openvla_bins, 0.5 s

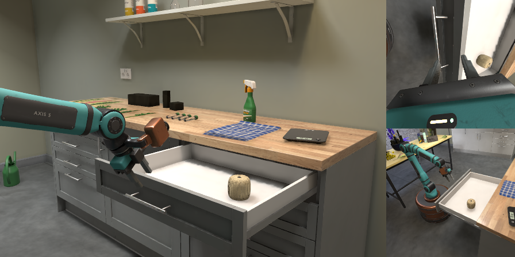R -157 152 1079, 38 74 55, 39 -67 63, 50. Camera 501, -1 -98 -21

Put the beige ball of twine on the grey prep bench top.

209 97 156 88 74 98 115
